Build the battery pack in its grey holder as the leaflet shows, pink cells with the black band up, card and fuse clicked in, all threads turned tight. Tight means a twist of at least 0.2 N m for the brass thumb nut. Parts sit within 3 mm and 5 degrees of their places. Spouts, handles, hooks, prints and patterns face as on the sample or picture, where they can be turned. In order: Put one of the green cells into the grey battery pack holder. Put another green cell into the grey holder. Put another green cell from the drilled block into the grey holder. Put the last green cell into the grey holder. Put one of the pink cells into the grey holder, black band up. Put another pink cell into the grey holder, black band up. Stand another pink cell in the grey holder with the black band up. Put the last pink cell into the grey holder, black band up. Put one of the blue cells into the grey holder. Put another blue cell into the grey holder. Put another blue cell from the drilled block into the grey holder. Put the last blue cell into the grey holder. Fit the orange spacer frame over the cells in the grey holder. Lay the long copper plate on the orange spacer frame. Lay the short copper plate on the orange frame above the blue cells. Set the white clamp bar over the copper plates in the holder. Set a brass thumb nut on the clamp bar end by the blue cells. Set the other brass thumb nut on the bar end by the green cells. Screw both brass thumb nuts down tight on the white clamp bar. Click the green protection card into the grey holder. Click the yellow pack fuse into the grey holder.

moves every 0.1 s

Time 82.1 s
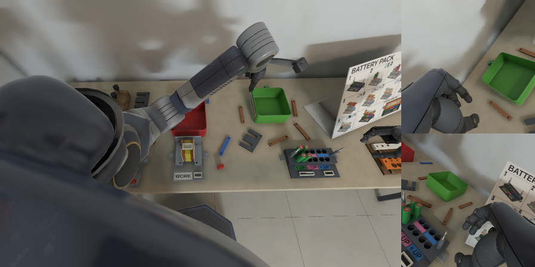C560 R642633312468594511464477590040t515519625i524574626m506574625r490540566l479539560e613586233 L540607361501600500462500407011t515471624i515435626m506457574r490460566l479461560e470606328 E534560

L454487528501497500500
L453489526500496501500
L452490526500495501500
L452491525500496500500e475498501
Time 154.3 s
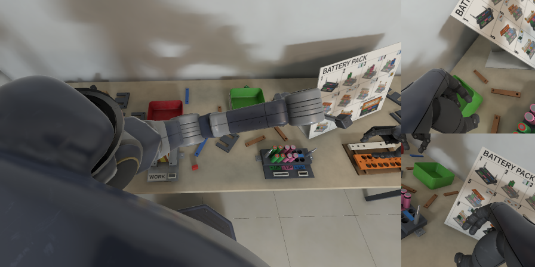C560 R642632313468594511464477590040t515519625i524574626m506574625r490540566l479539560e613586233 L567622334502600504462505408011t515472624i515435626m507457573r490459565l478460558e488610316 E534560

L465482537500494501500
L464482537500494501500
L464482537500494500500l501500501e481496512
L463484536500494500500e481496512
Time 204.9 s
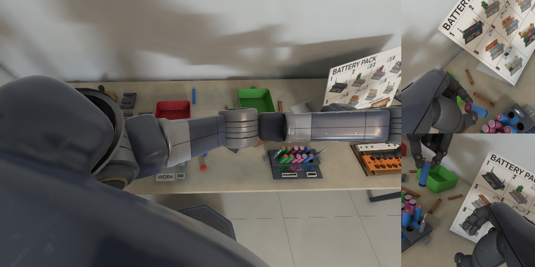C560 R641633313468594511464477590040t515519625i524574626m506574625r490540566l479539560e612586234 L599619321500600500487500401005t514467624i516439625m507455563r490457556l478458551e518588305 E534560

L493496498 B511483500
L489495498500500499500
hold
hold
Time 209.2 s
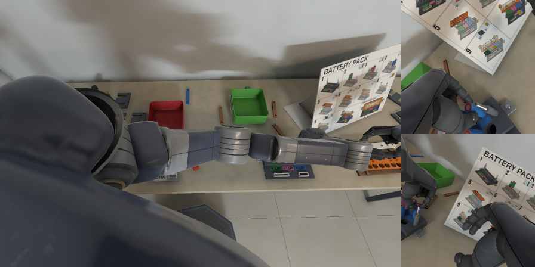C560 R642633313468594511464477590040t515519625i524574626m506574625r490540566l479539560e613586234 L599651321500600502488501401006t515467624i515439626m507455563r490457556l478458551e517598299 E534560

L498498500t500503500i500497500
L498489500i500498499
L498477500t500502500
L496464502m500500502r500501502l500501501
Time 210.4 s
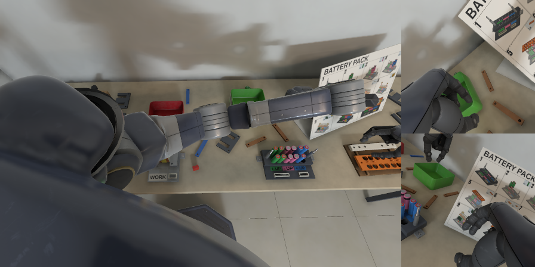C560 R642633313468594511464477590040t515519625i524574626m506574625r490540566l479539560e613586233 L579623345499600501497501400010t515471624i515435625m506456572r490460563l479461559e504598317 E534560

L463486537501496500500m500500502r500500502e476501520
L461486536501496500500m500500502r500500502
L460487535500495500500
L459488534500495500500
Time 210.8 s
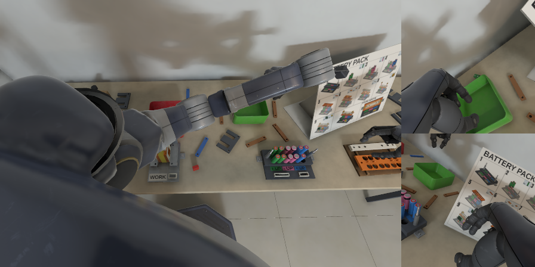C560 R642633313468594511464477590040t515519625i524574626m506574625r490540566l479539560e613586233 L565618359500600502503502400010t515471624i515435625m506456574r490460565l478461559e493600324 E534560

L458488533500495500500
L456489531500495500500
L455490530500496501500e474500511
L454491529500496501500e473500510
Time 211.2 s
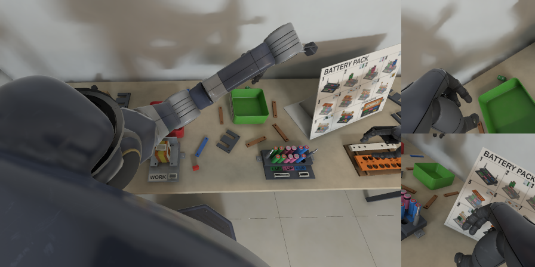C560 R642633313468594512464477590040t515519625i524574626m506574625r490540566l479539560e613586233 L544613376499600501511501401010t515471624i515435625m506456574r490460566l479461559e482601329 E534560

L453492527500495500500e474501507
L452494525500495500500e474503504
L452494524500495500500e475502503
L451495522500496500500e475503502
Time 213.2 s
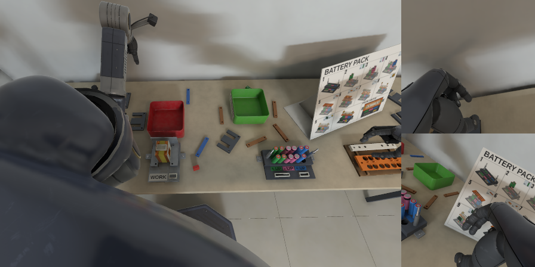C560 R642632313468594511464477590040t515519625i524574626m506574625r490540566l479539560e614586234 L431615403499600501541501409013t514473624i515433625m506456574r490460566l479461559e433610316 E534560

L447509492500496500500
L447510492500497500500
L448511491500497500500
L448510491500497500500e485497491
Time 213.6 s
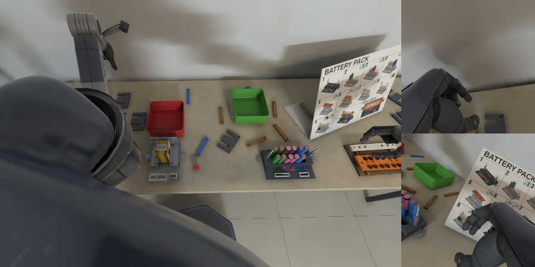C560 R642632313468594511464477590040t515519625i524574626m506574625r490540566l479539560e614586234 L408620400500600500546500411013t514473624i515433625m506456574r490460566l479461559e427610311 E534560

L448510491500497500500e485495492
L448510491500497501500e486494494
L448510491501497500500
L448510491501497500500
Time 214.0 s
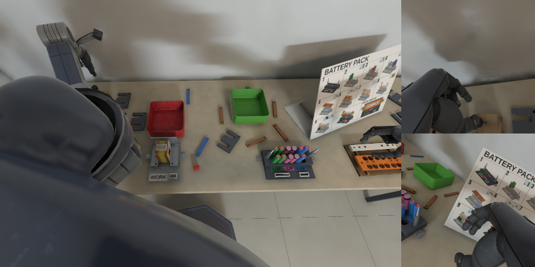C560 R642632313469594511464477590040t515519625i524574626m506574625r490540566l479539560e614586234 L384625397500600500550500413013t514473624i515433625m506456574r490460566l479461559e421608308 E534560

L448510491500496500500
L448510491500496501500
L449511491500497501500
L452514491500497500500
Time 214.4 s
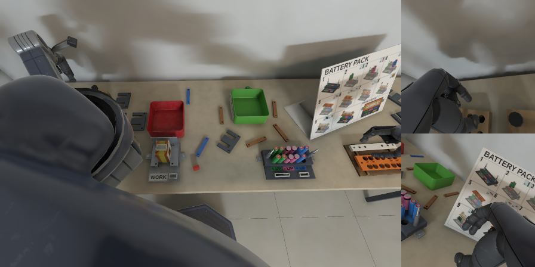C560 R642632313469594511464477590040t515519625i524574626m506574625r490540566l479539560e614586234 L361630393500600499554499416013t514473624i515433625m506456574r490460566l479461559e414602309 E534560

L459517493501497500500
L473517495
L487514497
L497508498
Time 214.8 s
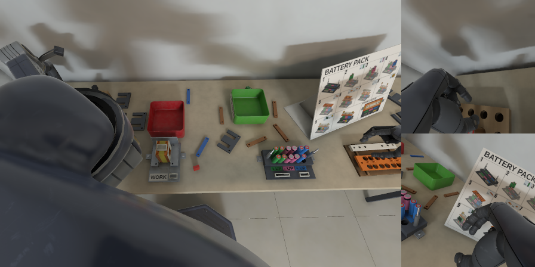C560 R642632313469594511464477590040t515519625i524574626m506574625r490540566l479539560e614586234 L349637392501600500556499417013t514473624i515433625m506456574r490460566l479461559e411596310 E534560

hold
hold
L500499499
hold
hold
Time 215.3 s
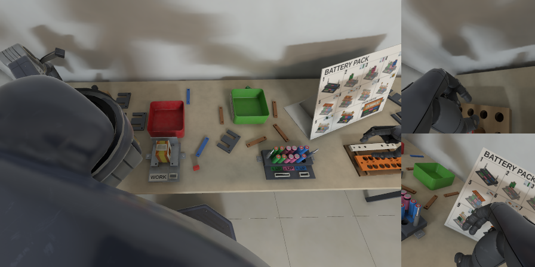C560 R642632313469594511464477590040t515519625i524574626m506574625r490540566l479539560e614586234 L349638392500600500556500417013t514473624i515433625m506456574r490460566l479461559e411597310 E534560

hold
hold
L501499498
L503499498
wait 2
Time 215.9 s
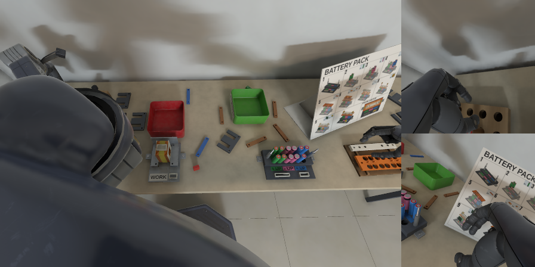C560 R642632313469594511464477590040t515519625i524574626m506574625r490540566l479539560e614586234 L349638391500600500556500417013t514473624i515433625m506456574r490460566l479461559e411597310 E534560

hold
B498503500
B492512500
B483525499
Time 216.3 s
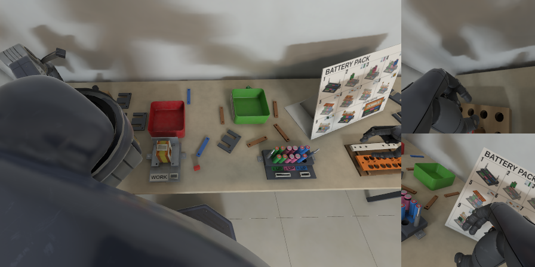C560 R642633313468594511464477590040t515519625i524574626m506574625r490540566l479539560e612586234 L349638391500600500556500417013t514473624i515433625m506456574r490460566l479461559e409597310 E534560

B475536499
B470543499
B469545500
B471542500
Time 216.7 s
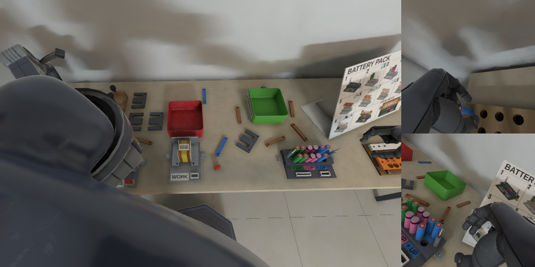C560 R642632313469594511464477590040t515519625i524574626m506574625r490540566l479539560e611587233 L349638391500600500556500417013t514473624i515433625m506456574r490460566l479461559e408597310 E534560

B476534499
B484524499
B493511500
hold
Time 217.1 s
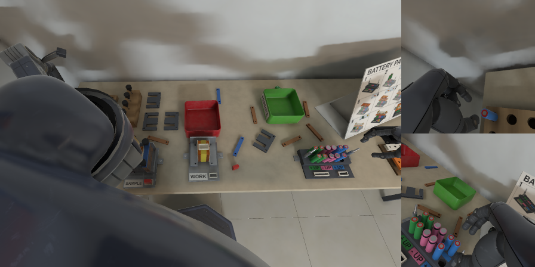C560 R643632312469594511464477590040t515519625i524574626m506574625r490540566l479539560e616586234 L351639392501600500556500417013t514473624i515433625m506456574r490460566l479461559e414598310 E534560

hold
hold
hold
L496501498
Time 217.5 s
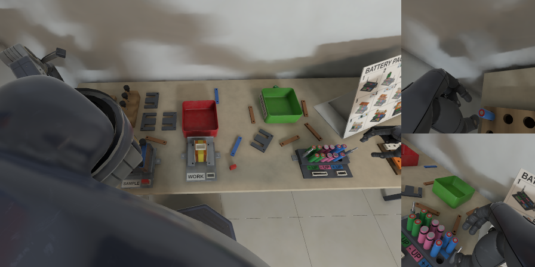C560 R642633313468594511464477590040t515519625i524574626m506574625r490540566l479539560e613586234 L349638392500600500556500417013t514473624i515433625m506456574r490460566l479461559e410597310 E534560

hold
hold
hold
hold
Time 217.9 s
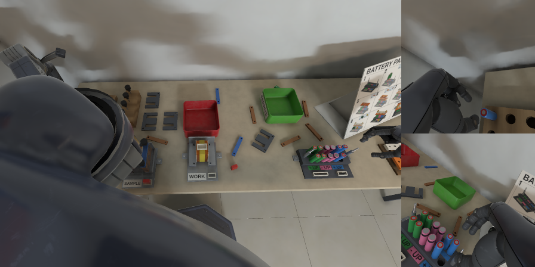C560 R642632313469594511464477590040t515519625i524574626m506574625r490540566l479539560e615586234 L349638391500600500556500417013t514473624i515433625m506456574r490460566l479461559e412597310 E534560

L501507499
L501516498
L501521498
L501521499t501496500i500503500
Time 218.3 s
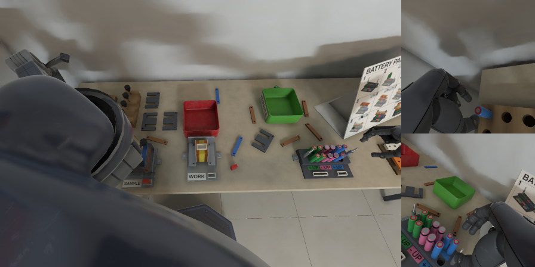C560 R642632313469594511464477590040t515519625i524574626m506574625r490540566l479539560e614586234 L350644391500600500556500417013t514473624i515433625m506456574r490460566l479461559e412599309 E534560

L502519499t501495500i500504500
L501514499
L500507499t500496500i500504500
Lt500497500i500504500
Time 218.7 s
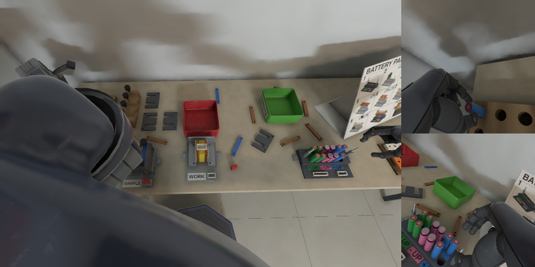C560 R642633313469594511464477590040t515519625i524574626m506574625r490540566l479539560e614586234 L350651391500600500556500417007t515468624i516437625m506456574r490460566l479461559e413600310 E534560

Lt500501500i500505500
Lt500497499i500504499
Lt501491497i501508497m500500497r500500498l500499498
Lt501484495i502511495r500500497l501500497
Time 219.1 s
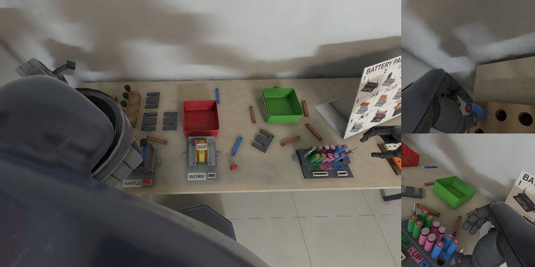C560 R642632313469594511464477590040t515519625i524574626m506574625r490540566l479539560e614586234 L350651391500600500556500417006t515468624i515439625m506456574r490460565l478461559e413600310 E534560

Li502511496m500500497l501499497
Li502512496m500500497r500500497l501499497
Lm500500497r500500497
Lm500500497l500500498
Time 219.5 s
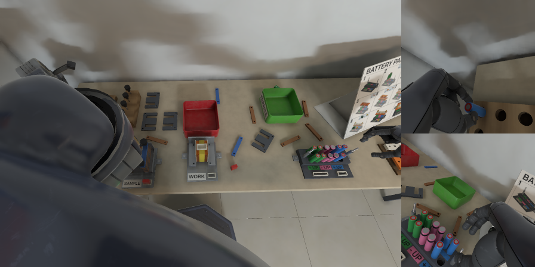C560 R642632313469594511464477590040t515519625i524574626m506574625r490540566l479539560e614586234 L350651391500600500556500417004t515467624i516439625m506456570r491460561l479460555e413600310 E534560

Lt502487496i502513496m500500497r500500497l500500498
hold
Lm500500497r500499497l500499498
L499498499
Lm500500497l500499498
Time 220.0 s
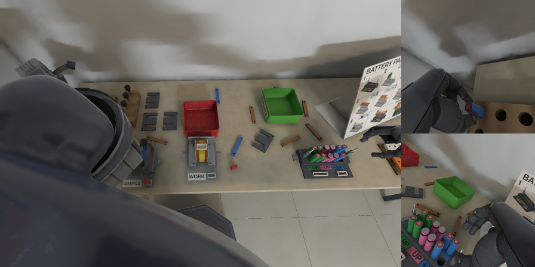C560 R642632313469594511464477590040t515519625i524574626m506574625r490540566l479539560e614586234 L350651391500600500556500417005t515467624i516439625m506456566r491459558l479459553e413599310 E534560

Lm500500497r499499499
hold
hold
L500489498m500499499r500499499
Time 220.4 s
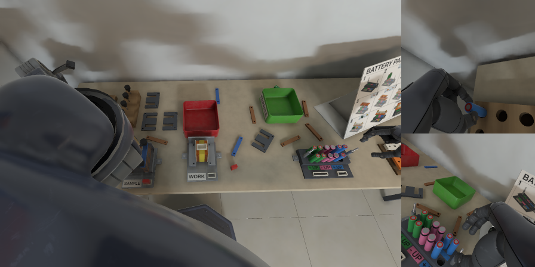C560 R642632313469594511464477590040t515519625i524574626m506574625r490540566l479539560e614586234 L350651392500600500556500417005t515467624i516439625m507456563r490458557l478458551e413599310 E534560

L500476498
L500461498
L502452499
L506448500
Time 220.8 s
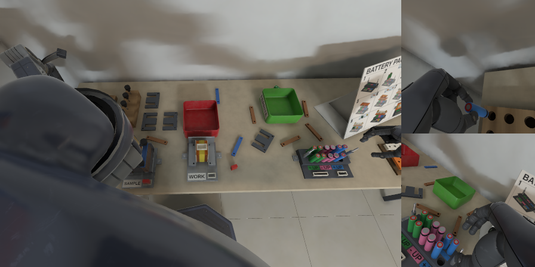C560 R642632313469594511464477590040t515519625i524574626m506574625r490540566l479539560e614586234 L350636391500600500556500417005t515467624i516439625m507455562r490458556l478458551e412598310 E534560

L514451501500501500500
L528464503500502500500
L542477505500503500500e508510500
L550488507499504500500e512514499
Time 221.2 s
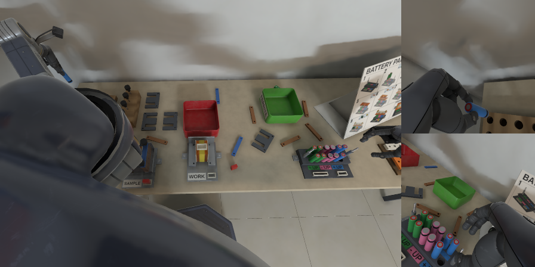C560 R642632313469594511464477590040t515519625i524574626m506574625r490540566l479539560e614586234 L362620393499600500554501416005t515467624i516439625m507455562r490458556l478458551e413599310 E534560

L553493507500504499500e515515501
L554496507500504499500e517514502
L554496507500504500500e516512503
L554495508500504500500
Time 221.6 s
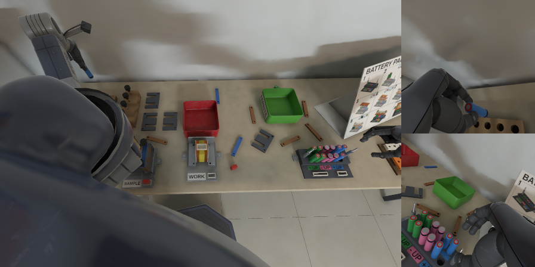C560 R642633313469594511464477590040t515519625i524574626m506574625r490540566l479539560e614586234 L385617397499600500549501413005t515467624i516439625m507455562r490458556l478458551e420606310 E534560

L554495507500503499500
L554496507499504499500
L553496507499504500500
L553495507500504500500
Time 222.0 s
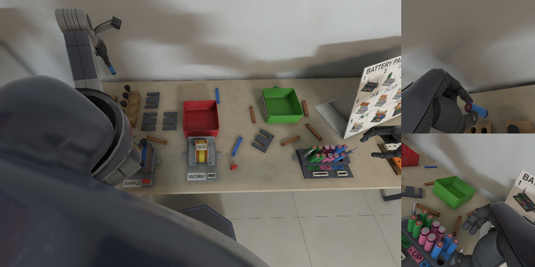C560 R642632313469594511464477590040t515519625i524574626m506574625r490540566l479539560e614586234 L409616400499600500544500410005t515467624i516439625m507455562r490458556l478458551e427609313 E534560

L553495507500504499500
L553496506500504499500e513500510
L554496504500504500500e513499509
L554496502500504500500e515499510
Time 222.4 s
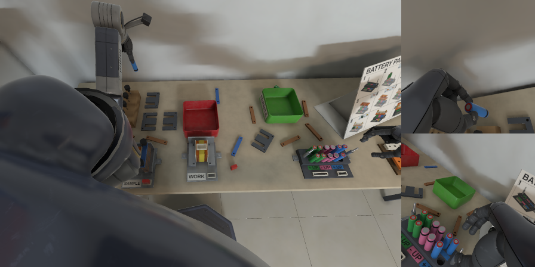C560 R642633313469594511464477590040t515519625i524574626m506574625r490540566l479539560e614586234 L433614403500600500539500408005t515467624i516439625m507455562r490458556l478458551e433609317 E534560

L554496501500505499500e516499511
L553496500500505499500e516499511
L553496498500505500500e517498511
L554497495500506500500e518498510
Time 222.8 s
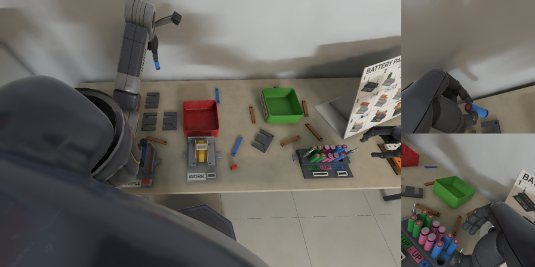C560 R642633313468594511464477590040t515519625i524574626m506574625r490540566l479539560e614586233 L457613403500600500532500405005t515467624i516439625m507455562r490458556l478458551e440609321 E534560

L554497493500506500500e518497510
L553497491500506500500
L552497490500506499500
L552498488500506499500
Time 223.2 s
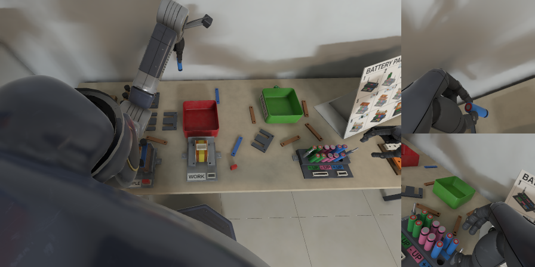C560 R642632313469594511464477590040t515519625i524574626m506574625r490540566l479539560e614586233 L480612400500600500523500403005t515467624i516439625m507455562r490458556l478458551e448608325 E534560

L552498485500506500500
L551498483500507500500
L550499481500507499500e519496506
L549500478500507499500
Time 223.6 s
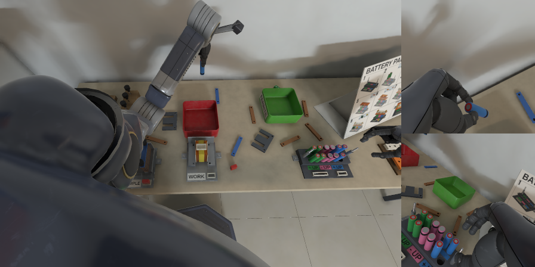C560 R642633313468594511464477590040t515519625i524574626m506574625r490540566l479539560e614586233 L503612393500600500513500401005t515467624i516439625m507455562r490458556l478458551e457607327 E534560

L548500476500508500500
L547500474500508500500
L546501472500508500500
L544501470500508500500e521496501
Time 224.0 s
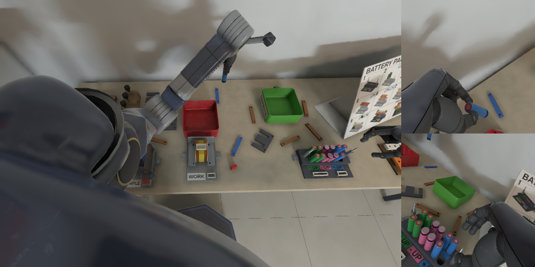C560 R642632313468594511464477590040t515519625i524574626m506574625r490540566l479539560e614586233 L522612383500600500503500400005t515467624i516439625m507455562r490458556l478458551e467607327 E534560

L543501468500508499500
L541501467500508499500
L540502465499508500500
L539502463499508500500
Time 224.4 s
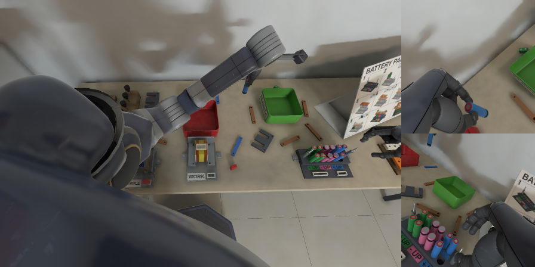C560 R642633313468594511464477590040t515519625i524574626m506574625r490540566l479539560e614586233 L544613367500600500489500401005t515467624i516439625m507455562r490458556l478458551e477606326 E534560

L538502461500508499500e522496495
L535503460500509499500e521496495
L533503459500509500500
L532503458500509500500
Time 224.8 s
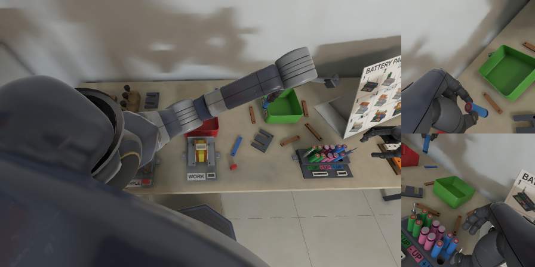C560 R642633313468594511464477590040t515519625i524574626m506574625r490540566l479539560e613586233 L560614349500600500476500403005t515467624i516439625m507455562r490458556l478458551e487604323 E534560

L532503457500508499500
L531503456500508499500
L529503455500509500500
L527504454500509500500e522494489
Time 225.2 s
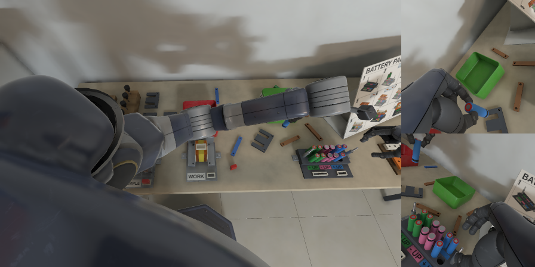C560 R642633313468594511464477590040t515519625i524574626m506574625r490540566l479539560e613586234 L574616330500600500464500407005t515467624i516439625m507455562r490458556l478458551e497603318 E534560

L526504454499509500500e522493488
L526504454499508499500e522493485
L526504454500508499500
L524504455500508500500
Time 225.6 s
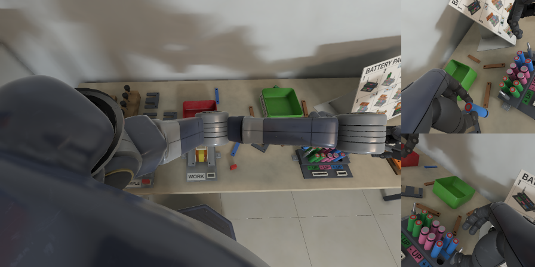C560 R642633313468594511464477590040t515519625i524574626m506574625r490540566l479539560e613586234 L587619310500600500452500412005t515467624i516439625m507455562r490458556l478458551e507601311 E534560

L521504459500508500500
L516505471500506499500
L509506483500503499500
L503503492
